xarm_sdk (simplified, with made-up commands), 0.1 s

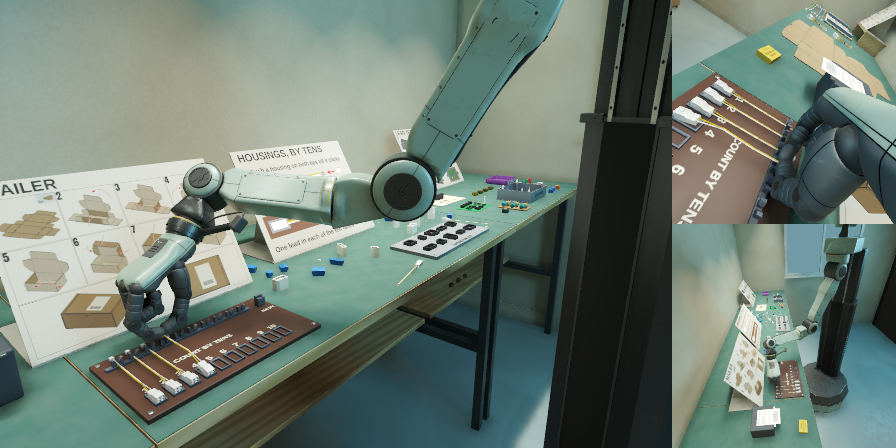R 663 -18 802, -2 12 -99, 71 70 7, 0, tips 22 49 129, 25 62 131, 8 54 76, -13 51 67. Base. Camera 427 632 1157, -7 -96 -26, -100 8 -2
arm.set_servo_cartesian([663.3, -18.2, 802.1, 175.9, -5.8, 134.8])
arm.set_gripper_position(0)
arm.move_thumb(22.3, 48.7, 128.7)
arm.move_index(25.4, 62.3, 130.6)
arm.move_middle(8.5, 53.9, 76.2)
arm.move_ring(-13.4, 51.5, 67.3)
base.move(0.0, 0.0, 0.0)

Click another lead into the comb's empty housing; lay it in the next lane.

arm.set_servo_cartesian([663.3, -18.4, 802.0, 175.9, -5.8, 134.8])
arm.move_thumb(24.3, 59.2, 122.7)
arm.move_index(27.5, 52.8, 124.6)
arm.move_middle(8.4, 54.0, 76.4)
arm.move_ring(-13.4, 51.5, 67.2)
